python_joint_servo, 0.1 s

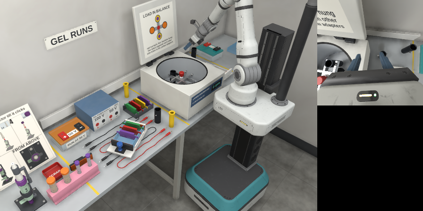R joints 109 18 125 74 22 76, -29 -517 233, 20 -56 -80, -94 -33 0, 56. Torso joints 537. Base. Camera 1206 674 1117, -49 -60 -63, -77 64 0
arm.servo_j([1.897, 0.320, 2.177, 1.284, 0.391, 1.319])
arm.gripper.move(0.056)
torso.move(0.537)
base.move(0.000, 0.000, 0.000)

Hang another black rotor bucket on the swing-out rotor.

arm.servo_j([1.947, 0.419, 2.127, 1.426, 0.362, 1.188])
